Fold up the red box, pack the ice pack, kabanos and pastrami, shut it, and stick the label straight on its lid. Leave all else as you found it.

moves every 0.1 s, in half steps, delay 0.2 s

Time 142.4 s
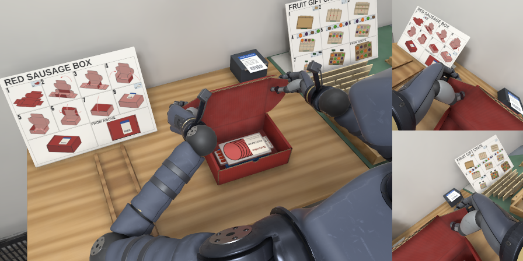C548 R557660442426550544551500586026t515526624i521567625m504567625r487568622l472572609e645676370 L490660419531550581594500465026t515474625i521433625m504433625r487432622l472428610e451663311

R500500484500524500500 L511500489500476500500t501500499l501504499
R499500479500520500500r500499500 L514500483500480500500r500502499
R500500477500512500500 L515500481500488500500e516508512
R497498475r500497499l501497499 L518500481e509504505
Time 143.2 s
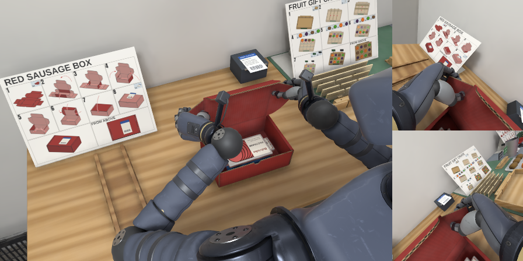C548 R558660435437550560568499573026t515526624i521567625m504567625r487571622l471573609e634682367 L493660412512550586599501485026t515474624i521433625m504433625r487429622l471427609e460669317

R481500470r501492498l505493499 L534500489t500502501i500498500m500499500r501507499l502504500e517508511
R478500473r500491498l506494500 L537502491501502498500i500496501r501509499l504505500e519510512
R475500473r500490497l506496500 L538502494r501511498l504505500
R476502476l503501500 L534502496m500502499r500510498l505505500
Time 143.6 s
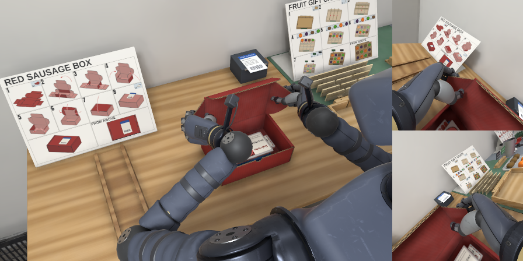C548 R556660429437550559569500573028t515526624i521569626m504569626r488570622l471567608e632683366 L499660409512550586599501485021t516469623i521435625m504431626r487426623l469427609e462670318

R479504478i500495499r500501500l499504500e486502499 L531504496
R484504485i500493499m499498499r500504502l498505501 L524504499i500501500m501504500r500509498
R487502490i500491499m500499500r500505502 L516502502m501503500r501506498l503499500
R491502495i500490498 Li500502499l499498500
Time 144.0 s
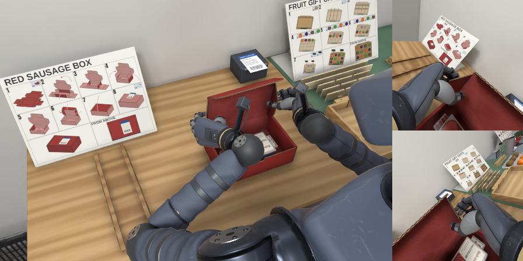C548 R552661424437550560569500573029t515526624i521573626m504567625r488564620l474568609e629685365 L505661408512550586599500485027t515473624i521431626m504432625r487434622l473433609e466672320

Ri500490498m500501500 Li499503499r501501499l498497500
Ri500491498m500501500 L503502500
Li499504499r500499500
Ri500493499 Li500504499m499501499r500498500
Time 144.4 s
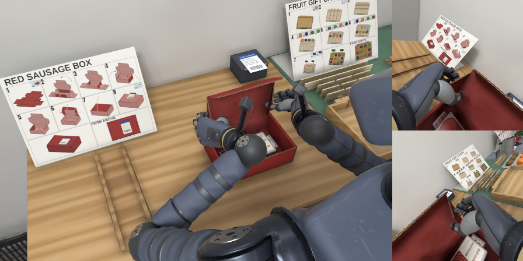C548 R551661424437550560569500573026t515526624i521568625m504567625r488568622l473570610e628685364 L506661408512550586599500485026t515474625i521431626m505433626r488437620l473431609e467673321

Lr499498501
Ri500495499 Li500504499r499497501
hold
Ri500496499 Li500505500
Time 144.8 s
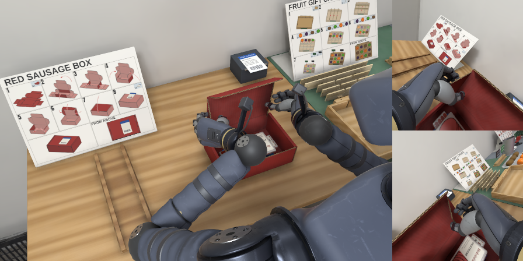C548 R551661424437550560569500573025t515526624i521565625m504567625r488568622l473570610e628685364 L506661408513550586599500485026t515474625i521431625m504433625r488435621l473430609e467673321

R507500501i500497499 L504500495498500499500r500499500
R530500504500494500500 L502500484498498499500
R555500510500490497500t500493500i500506499m500507500r500507500l500507500 L493500474499502502500t500508500i500497499m500493500r500492500l500493500
R575500518501484496500t500488500i501515500m500512500r500511500l500511500e608470496 L469500468496510505500t500512500i500490499m501489500r500488500l500490500e452484454
R578500523502478494500i500516500r500510500l500510500e628452496 L445500470497518508500i500487499m501487500l500491500e425468431
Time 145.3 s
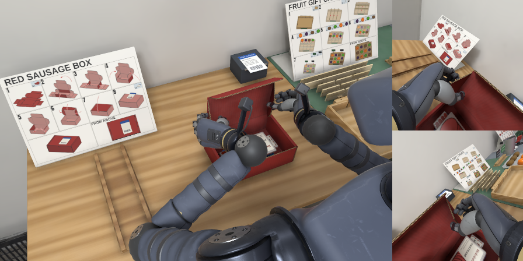C548 R554661424436550558568500574024t515526624i521564625m504567625r488568622l473570610e631685364 L505661407512550586599499487025t515474625i521433626m504433625r487433621l473430609e468673321

R570498527502472491500i500509501e630438493 L434500474497524508500i500491500m500493500l500494500e413452414
R553496524502468491500e616430492 L442498480497530508500i500497500
R532494518505466491500e592430496 L463496489497534510500
R519494515506466492500e573432501 L478494498497536510500m500501500
